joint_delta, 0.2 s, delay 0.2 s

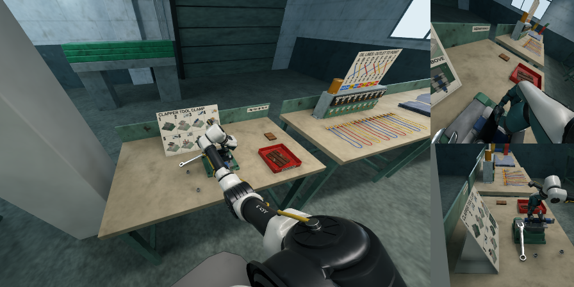R joints 37 12 64 -27 -88 91, 570 -448 988, 24 -2 -97, -9 -100 0, 5, tips 14 32 124, 17 61 125, 7 45 63, -10 42 56, -22 42 51. Torso joints 456. Base. Camera 63 -50 1568, 65 -41 -65, -53 -85 0

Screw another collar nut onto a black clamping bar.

R608469309435427726495t506514496i501484494r500501500l500500500 B500500500
